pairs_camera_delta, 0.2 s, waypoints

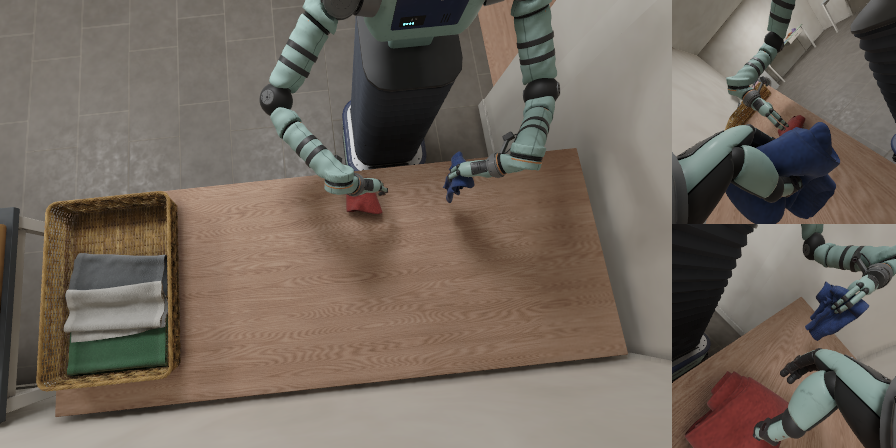R 102 -102 1144, -1 20 98, 100 -6 3, 62, tips 13 2 104, 18 77 106, 3 77 105. L 356 -138 1063, -8 20 98, 99 -7 10, 13, tips 13 -26 104, 18 -51 105, 4 -53 105. Base. Camera 1186, -1 -20 -98

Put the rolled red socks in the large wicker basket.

R: position x=-13 y=+1 z=+1 rotation rx=+0.1 ry=+4.9 rz=-1.0 grip=+10 thumb thumb_x=+0 thumb_y=-8 thumb_z=+0 index index_x=+0 index_y=+7 index_z=+0 middle middle_x=+0 middle_y=+7 middle_z=+0 | L: position x=+0 y=+0 z=+0 grip=-13 thumb thumb_x=+1 thumb_y=-11 thumb_z=-3 index index_x=-1 index_y=+7 index_z=-2 middle middle_x=+0 middle_y=+4 middle_z=-2 | base forward=+0 left=+0 turn_left=+0.0
